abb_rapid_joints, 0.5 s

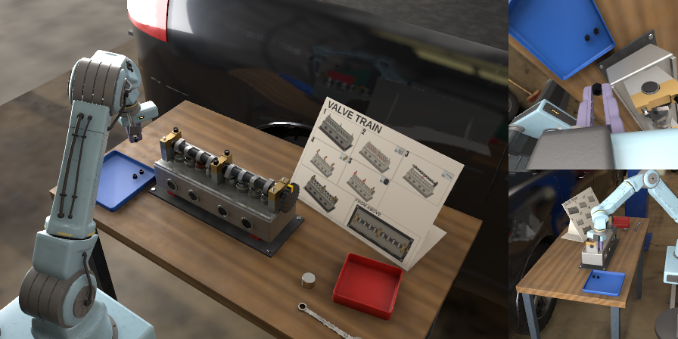R joints -14 36 25 91 -36 68 -42, 530 277 179, 0 -1 -100, 93 -38 0, 12. Torso joints 492. Base. Camera -224 -666 1030, 63 44 -64, 57 -82 0
MoveAbsJ [-14.2,35.6,25.2,90.6,-36.0,67.8,-41.8], vmax, fine, tool0;
g_MoveTo 11.9;
Set_torso [492.5];
Set_base [0.0,0.0,0.0];

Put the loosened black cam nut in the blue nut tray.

MoveAbsJ [-27.7,42.7,12.1,93.8,-25.8,52.4,12.2], vmax, fine, tool0;
g_MoveTo 0.0;
Set_base [0.0,-0.1,0.0];
